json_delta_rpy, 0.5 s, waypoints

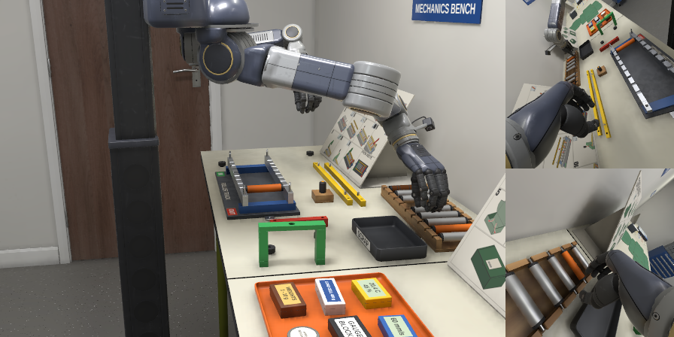R 518 -276 76, -2 -12 -99, 28 -95 11, 37, tips 15 21 124, 21 73 125, 4 73 125, -12 73 121, -27 75 110. L 401 300 204, 0 0 -100, -9 100 0, 26, tips 15 -26 125, 21 -67 126, 4 -67 125, -13 -68 122, -27 -69 109. Base. Camera -125 -1363 511, 21 94 -28, 98 -22 -2

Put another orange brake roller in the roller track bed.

{"right": {"position": {"x": 41.3, "y": -34.9, "z": -13.6}, "rotation": {"roll": -1.8, "pitch": -3.2, "yaw": -20.5}, "thumb": {"thumb_x": 0.1, "thumb_y": -0.2, "thumb_z": 0.0}, "index": {"index_x": 0.0, "index_y": 0.1, "index_z": 0.0}, "middle": {"middle_x": 0.0, "middle_y": 0.1, "middle_z": 0.0}, "ring": {"ring_x": 0.0, "ring_y": 0.1, "ring_z": 0.0}, "little": {"little_x": 0.0, "little_y": 0.2, "little_z": 0.0}}, "left": {"position": {"x": -0.2, "y": 0.0, "z": -0.3}, "thumb": {"thumb_x": 0.1, "thumb_y": 0.3, "thumb_z": 0.0}, "index": {"index_x": 0.0, "index_y": -0.1, "index_z": 0.0}, "middle": {"middle_x": 0.0, "middle_y": -0.1, "middle_z": 0.0}, "ring": {"ring_x": 0.0, "ring_y": -0.1, "ring_z": 0.0}, "little": {"little_x": -0.1, "little_y": -0.2, "little_z": 0.0}}, "base": {"forward": -0.2, "left": 0.0, "turn_left": 0.0}}
